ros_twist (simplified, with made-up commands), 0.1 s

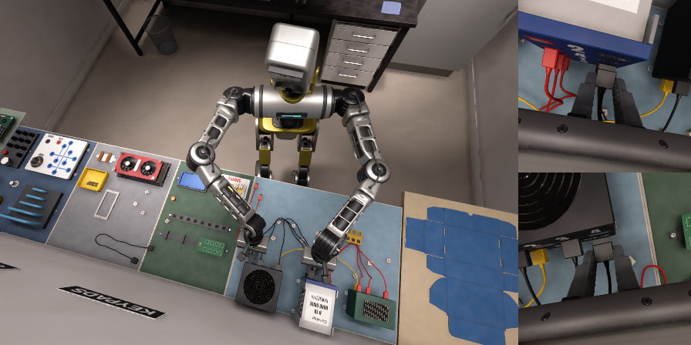R 623 -135 946, 43 -8 -90, -18 -98 0, 23. L 666 94 978, 44 -8 -90, -18 -98 0, 23. Base. Camera 637 -58 1935, -34 -6 -94, -5 100 -5

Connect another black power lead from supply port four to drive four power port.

right_twist: {linear: {x: 0.011, y: 0.003, z: -0.001}, angular: {x: 0.00, y: 0.00, z: 0.00}}
right_gripper: {position: 0.000}
left_twist: {linear: {x: 0.000, y: 0.000, z: 0.000}, angular: {x: 0.00, y: 0.00, z: 0.00}}
left_gripper: {position: 0.000}
cmd_vel: {linear: {x: 0.000, y: 0.000}, angular: {z: 0.00}}
